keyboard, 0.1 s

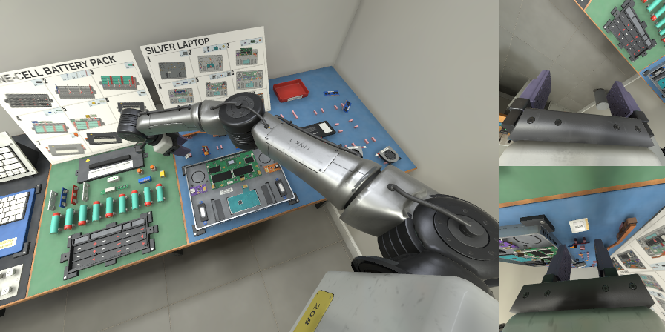R -236 565 379, 50 85 17, -36 3 93, 40. L -531 283 -129, 0 100 0, 67 0 74, 94. Base. Head -48 62. Camera 624, 0 88 47, 100 0 0

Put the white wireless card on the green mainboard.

R> f1 L> f1
